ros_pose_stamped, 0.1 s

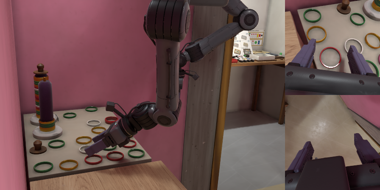R 80 -215 39, 0 0 -100, 0 -100 0, 94. L 318 395 56, 82 1 -57, 1 -100 0, 72. Base. Camera 28 1309 519, 14 -95 -29, -99 -15 3
right_pose: {position: {x: 0.0797, y: -0.2146, z: 0.0387}, orientation: {x: -1.000, y: 0.000, z: 0.000, w: 0.000}}
right_gripper: {position: 0.0940}
left_pose: {position: {x: 0.3176, y: 0.3948, z: 0.0561}, orientation: {x: -0.887, y: -0.001, z: -0.461, w: 0.003}}
left_gripper: {position: 0.0717}
base: {forward: 0.0000, left: 0.0000, turn_left: 0.000}

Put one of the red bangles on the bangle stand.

right_pose: {position: {x: 0.0798, y: -0.2149, z: 0.0388}, orientation: {x: -1.000, y: 0.000, z: 0.000, w: 0.000}}
left_pose: {position: {x: 0.3201, y: 0.3925, z: 0.0356}, orientation: {x: -0.888, y: -0.001, z: -0.461, w: 0.003}}
base: {forward: -0.0001, left: 0.0001, turn_left: 0.000}
